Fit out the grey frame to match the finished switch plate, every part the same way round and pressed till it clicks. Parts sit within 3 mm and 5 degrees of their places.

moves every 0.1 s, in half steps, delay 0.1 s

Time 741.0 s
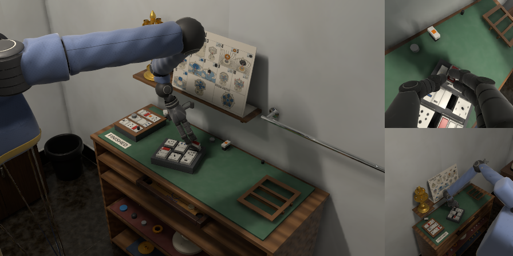C535 R496785643547587483502480402008t500484676i515508674m485520678e489639585

R484498507485500472500e425510606
R489496503492500483500e450506566
hold
hold
R497502498
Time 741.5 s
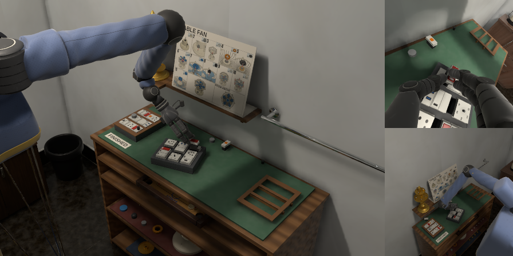C535 R493785644563574475496470405007t500484676i515508674m485520678e475640606

hold
hold
R494506501495500497500
R493516503491500495500m500484494
R493518503493500496500
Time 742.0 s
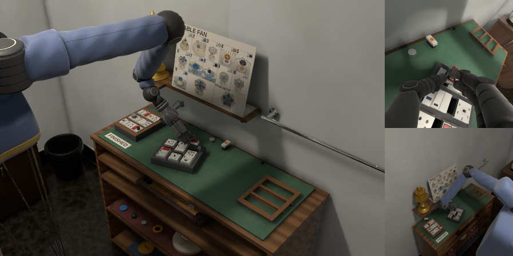C535 R493787645564572473496468405007t500484676i515508674m485520678e472643609

R497514501
R498514499
R498512499
R496510500
R496508500
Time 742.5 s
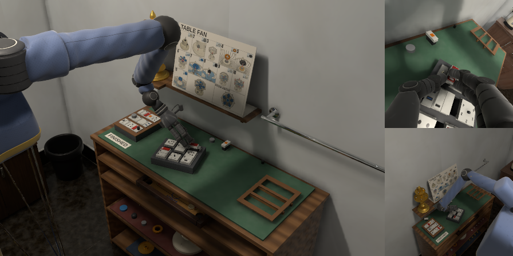C535 R493791645564571471495466406007t500484676i515508674m485520678e470647610

hold
hold
R497498501
hold
hold
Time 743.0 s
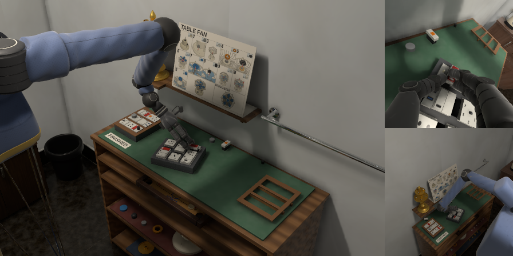C535 R493793645565571471495466406007t500484676i515508674m485520678e470648610

hold
Rt500505498m500491497
Rt500501500m500499500
Rt500498500i500502500m500501500
Rt500497500i500503500m500503500
Rt500496499i500505500m500503499
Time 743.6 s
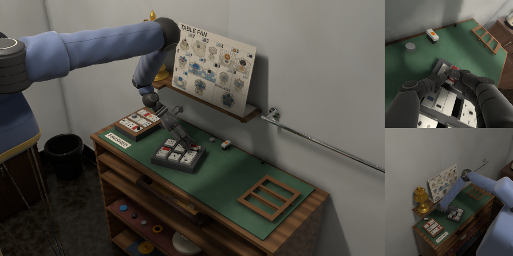C535 R493793645564571471495466406011t500482676i515509674m485522679e470648610

Rt500494500i500509502m500505500
Ri500510503m500502500
Rt500495501i500510503
Rt500495501i500507502m500499499
Rt500495501
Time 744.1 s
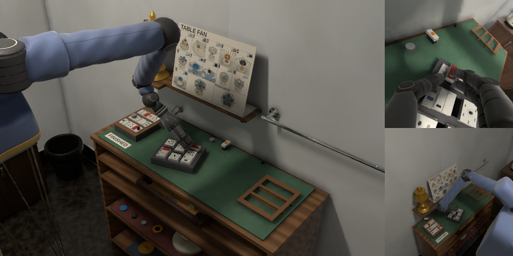C535 R493793645564571471495466406024t500477676i515521677m485525678e470648610

Rt500495502m500499500
Ri500502501
R498492499
R498480499
R498472499t500499500
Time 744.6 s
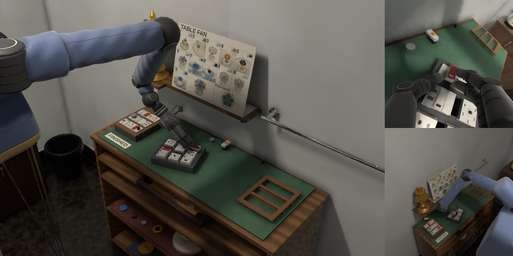C535 R493792645564571471496466406029t500472677i515524678m485524678e470648610

R497472501t500502499
R497478501
hold
hold
hold
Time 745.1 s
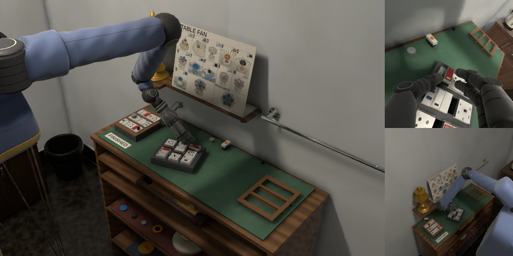C535 R493787645564571471496466406028t500474677i515524678m485524678e472644609

hold
R492488497506504506500t500496500i500504500m500504500
R487480494510510514500t500488500i500512500m500512500e530472467
R493482484516518527500t500489500e552454438
R499486478522526537500e574458400
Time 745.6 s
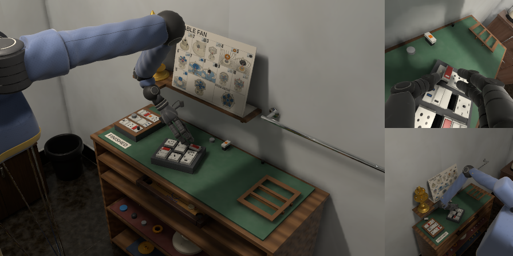C535 R491785643555579472492472404046t500464677i515533678m485533678e478638602

R504488474526530542500
R509488475525534546500
R508498472522538551500i500501500
R510494476517536548500
R509498475514532542500
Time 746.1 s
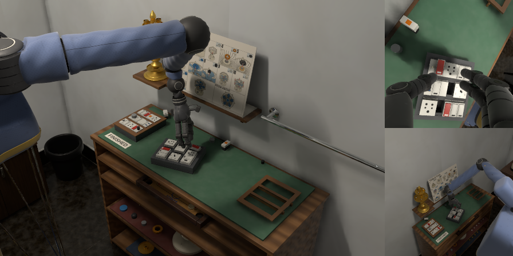C535 R493784637514597479472484405052t500462677i515536678m485536678e495634574

R505502480508522529500
R502506485503510514500
R501506491501504506500
R498502496
hold
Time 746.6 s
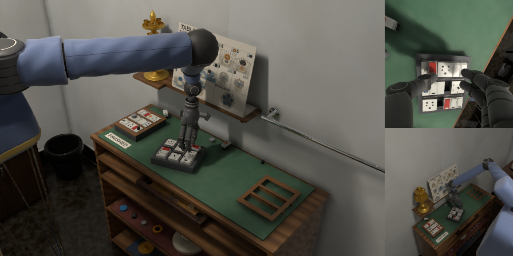C535 R494786633494598484462483409052t500462677i515536678m485536678e500638558

hold
hold
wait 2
R498498499
R500498500
R500500500
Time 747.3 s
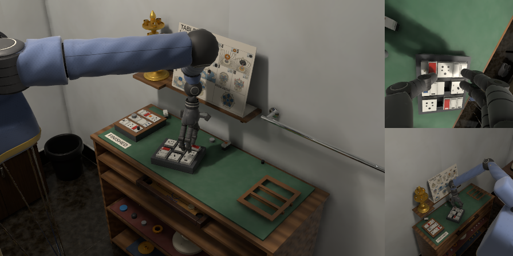C535 R494786633494598484462483409052t500462677i515536678m485536678e501639558

R500502500
R497502501
R493502500
R493502500
R493502500
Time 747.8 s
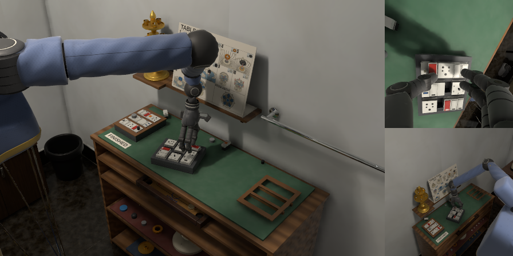C535 R494787633494599484462483409052t500462677i515536678m485536678e500639558

R493504500
R494504499
R495504497
R495506497
R497506498t500498501
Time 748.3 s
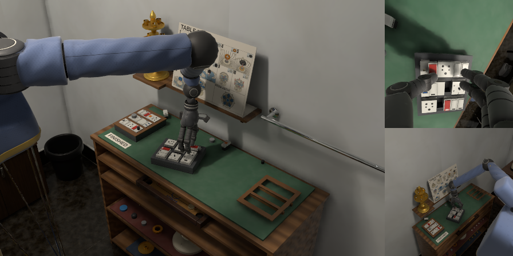C535 R493788633494599484462483409051t500463676i515536678m485536678e500640558

R497506498e496506510
R497508498e496506514
R497498501500500500500t500496501e499508502
R498494499e500506500
hold
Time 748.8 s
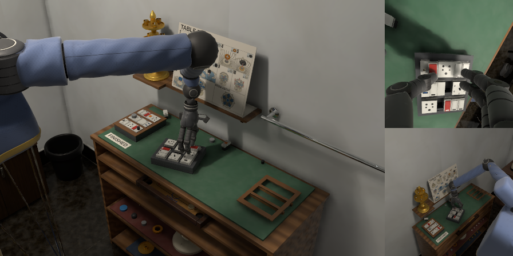C535 R493788634494599485462484409052t500461677i515536678m485536678e501640558

R497496498t500501500
hold
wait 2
R501496498497500501500
R504496498496500502500
R506496499
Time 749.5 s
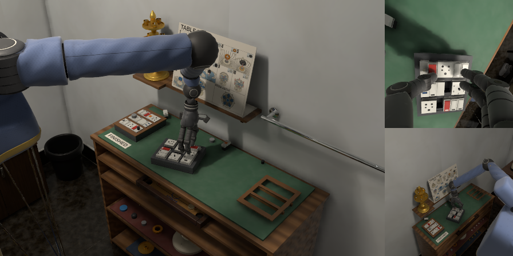C535 R494788633494598484462482409052t500462677i515536678m485536678e500640558

R507496497
R504498498
R500500500
R498500499
R497500498
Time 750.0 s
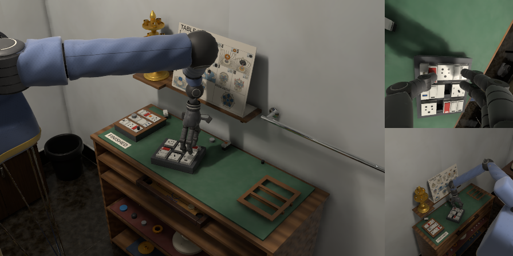C535 R495788633493598483462482409052t500462677i515536678m485536678e500640558

R495500497
R495500497
R496500495
hold
R495500497
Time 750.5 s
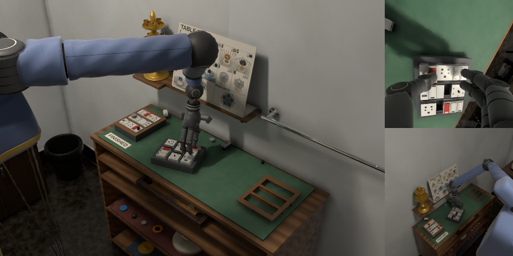C535 R495789632493598484462482409052t500462677i515536678m485536678e501640558

R495500497
R495502497
hold
R497504498
R497506498
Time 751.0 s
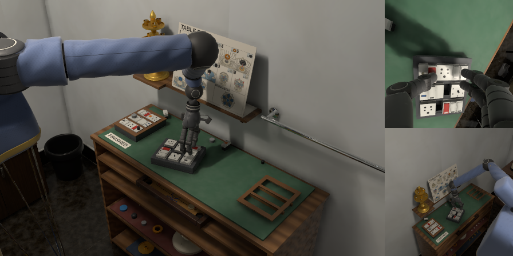C535 R495789632493598484462483409052t500462677i515536678m485536678e501640557

Rt500500499
R497502498
Rt500499500
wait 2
R497506498
R497516501t500499501
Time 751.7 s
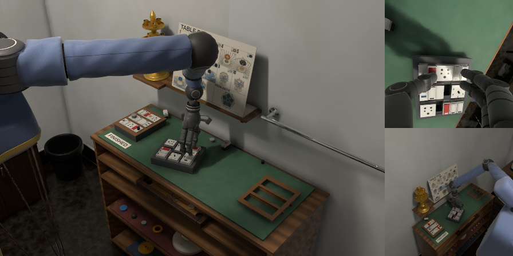C535 R495790632493598484462483409051t500463676i515536678m485536678e500641558

R498524499
R496532495
R495536492t500494503
R495536492t500493503
R494532491t500491504
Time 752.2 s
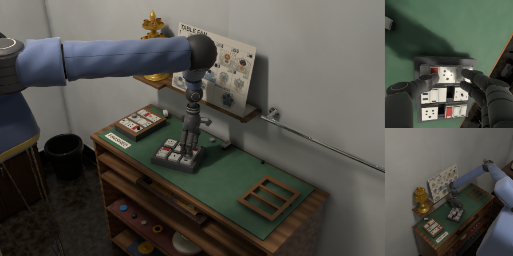C535 R495792634494599486462485409045t500469674i515537678m485536678e500643558

Rt500489504
R493520489t500487505
R493508489t500485505
R495498490t500484505
R495490492t500485504
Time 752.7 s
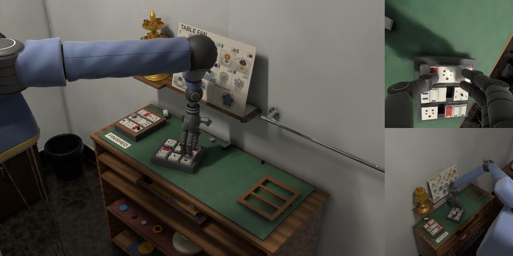C535 R495792633494599486462485409049t500465676i515537678m485536678e501643557

R495490497
hold
Rt500495500
R497498498t500503499
Rt500508498
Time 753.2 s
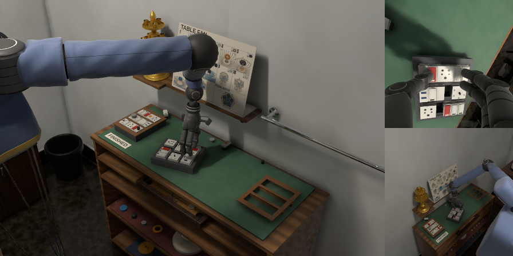C535 R495791632493598484462482409062t500452679i515537678m485536678e500642558

Rt500509498
R497494501t500503498i500495500m500494500
R502482501498502499500
R510472506502512497500i500495500
R527476514507536488500t500503500i500499500m500499500
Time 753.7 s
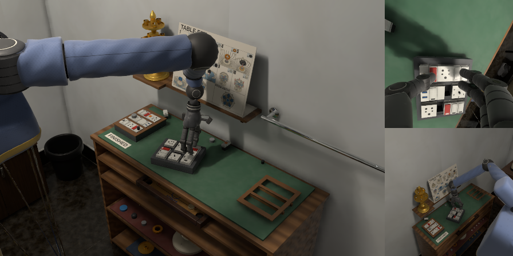C535 R496788633493598483461482410051t500458677i515533678m485532678e500641558

R542484516513558480500t500508499i500497499m500498499e509508466
R545492518518572478500t500505500i500498500m500498500e511512452
R545496518524580480500t500505500i500498500
R542498516527582484500t500504500
R537498516527582486500t500505500
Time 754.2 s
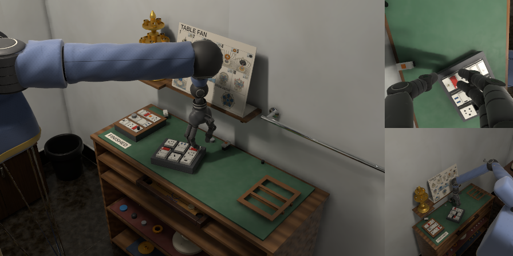C535 R508786638505600500414504450042t500465677i515530678m485529678e503642546

R535498515530582490500t500504499i500496499m500497499
R534498517533582492500t500501500i500499500m500501500e505534439
R535498515536580494500t500501500m500501500e503534438
R535498515539580498500e500540439
R537498516540578504500i500501500e497542440
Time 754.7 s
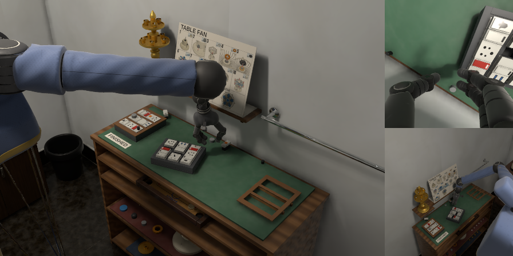C535 R520786643521595522407512536037t500469676i515528678m485529678e505653527

R536502518541572506500e495544447
R536504518540564508500e493544454
R533506518537556509500e492546464
R532510517531546507500e491540476
R524514517525532506500
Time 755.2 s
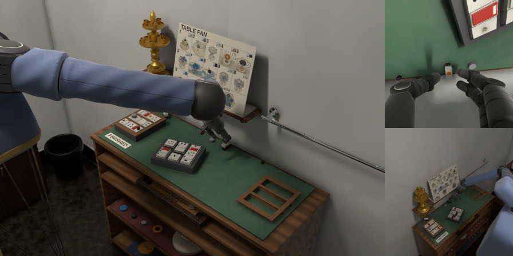C535 R530787648530588537440488579037t500469676i515529678m485529678e504662517

R515514514515516502500
R506512509506506499500
R501504506
R499502502
hold
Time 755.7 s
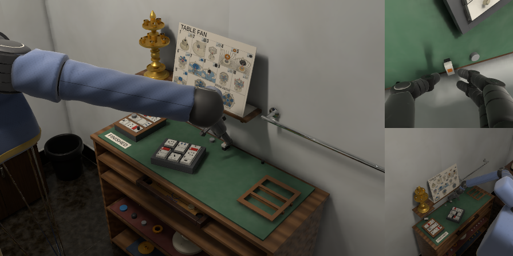C535 R534791651533585541450479584037t500469676i515529678m485529678e503667517

hold
hold
R500508507503500499500t500504500i500495500m500495500
R503522514
R507532519t500501500i500500501m500499500
R512534519503500499500t500503499i500498499m500497499
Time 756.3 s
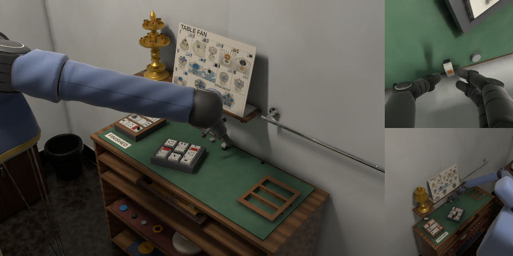C535 R535795653533585542450478584030t500473676i515525678m485525678e502670520

R508526514t500502500i500499500m500499500
R504516509t500504499i500496499m500496499
Rt500508497i500493498m500493498
Rt500512496i500490497m500490497
Rt500497502i500502501m500502501
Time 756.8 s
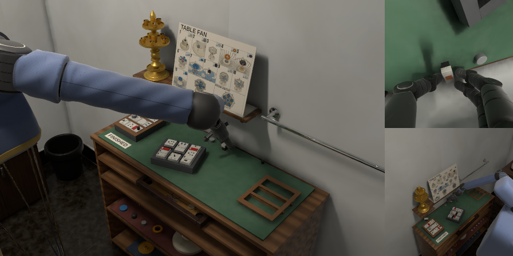C535 R537800656533584543450478584023t500477675i515522677m485522677e501673522

Rm500505502
Rt500492503i500506502m500506502
Rt500503501i500497501m500497501
hold
Rt500506500i500494500
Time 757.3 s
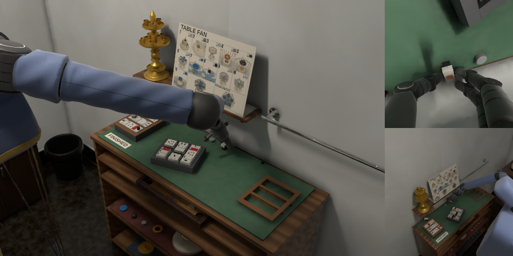C535 R537800656534584543450478584024t500476677i515523679m485522678e501673522

Rt500506500i500494500m500494500
Rt500505498i500496498m500496498
Rt500509496i500493497m500493497
Rt500512495i500490496m500492497
Rm500494498
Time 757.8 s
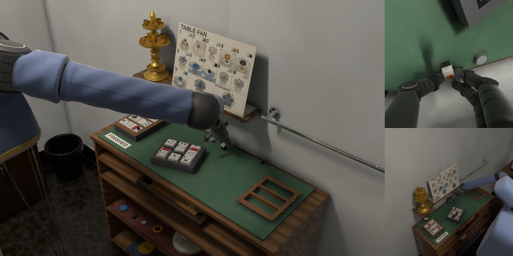C535 R537800656534584543450478584014t500481676i515519678m485516677e501673522

Rt500511496i500489496m500494498
Ri500488496m500494498
hold
Rt500511496i500487496m500493498
R494496494
R487492480t500512495e503492488
R475488461
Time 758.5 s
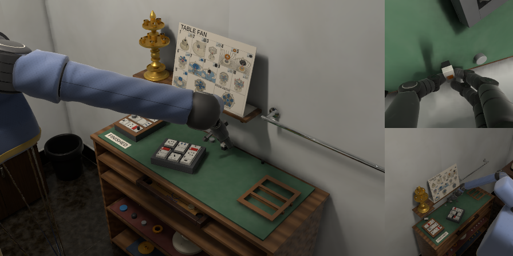C535 R537800655534584543450478584011t500483676i515519678m485515677e501673522

R461488438
R449494419
R448496414e499490426
R451498420e497488432
R456500430e495492440
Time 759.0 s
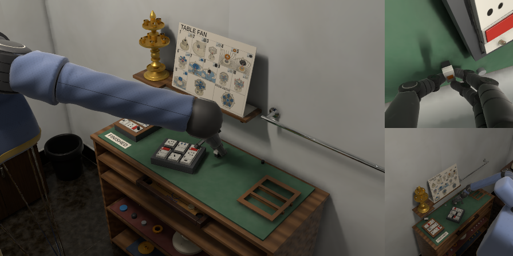C535 R526799635534584543450478584011t500483676i515519678m485514677e501669501

R466504448
R479506466
R488506481
hold
hold
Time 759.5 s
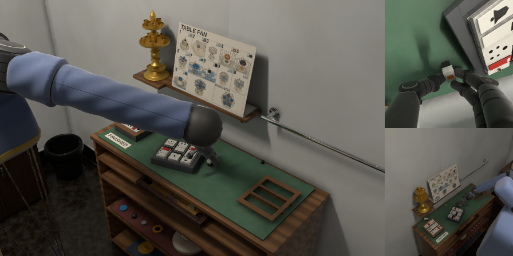C535 R520800625534584543450478584011t500483676i515519678m485514677e500668494

hold
Rt500507497i500492497m500496498
Rt500501500i500499500m500499500
Rt500499500i500501500m500501500
Rt500498500i500503500m500503500
Rt500497500i500503500m500505500
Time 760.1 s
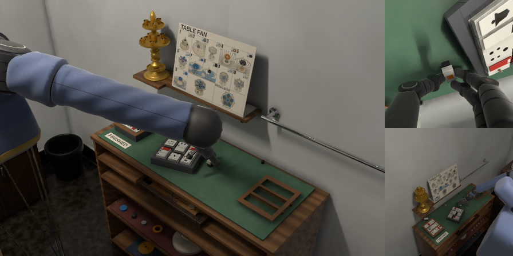C535 R520800625534584543450477584014t500481676i515520679m485515677e500668493

Rt500494500i500506500m500509501
R497498501t500493500m500511501
Ri500503500m500510501
Rm500505500
Rm500501500
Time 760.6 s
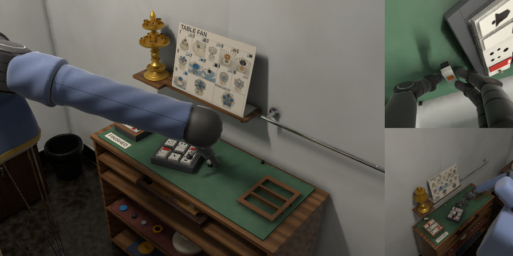C535 R520801625534584543450478584030t500474676i515526679m485527678e500668494

R497492498m500498500
R493482493i500500499
R487472487m500499500
R484464483
R484462481
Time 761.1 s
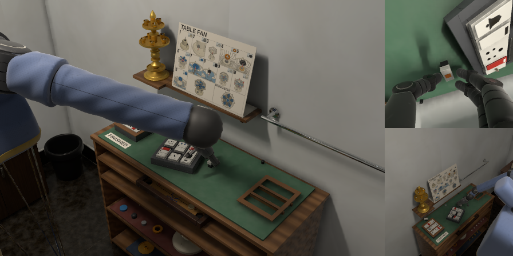C535 R518798623534584543450478584030t500473676i515526678m485526678e500667491

R487468487
R491480495
hold
R498496499
hold
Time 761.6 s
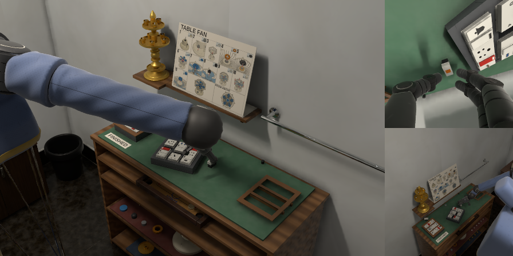C535 R516792620534584543450478584030t500473676i515526678m485526678e500664487

hold
R495492497499508506500t500492500i500507500m500507500
R495486497498520515500t500484500i500515500m500516500
R498482503497538528500t500485500i500515500e502512523
R501482506495556539500
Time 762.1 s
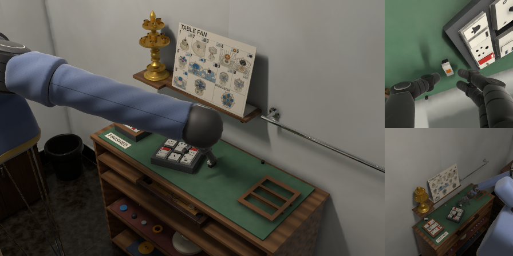C535 R516790620531587539461474588050t500463676i515535678m485535678e500665489

R506488509492568544500
R510490514487572544500
R509492515485574540500
R509494515482574533500e507508596
R507498511480566528500e507498596
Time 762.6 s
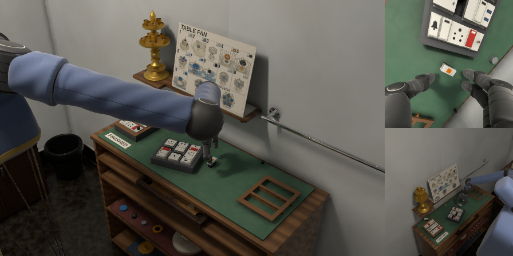C535 R518789622514597519525478594062t500457676i515542678m485542678e502668503

R505500510483556520500e502502584
R504504509487538513500
R501508506491518506500
R501508503
R498502499498502499500
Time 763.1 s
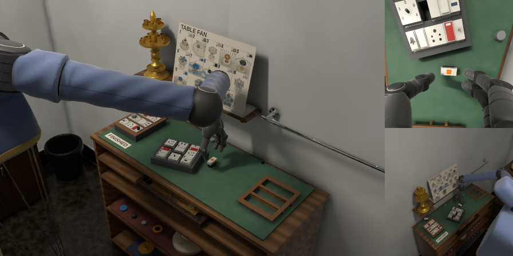C535 R519791624501600503565497576062t500457676i515542678m485542678e502669521

R497498501
hold
hold
R496498500
hold
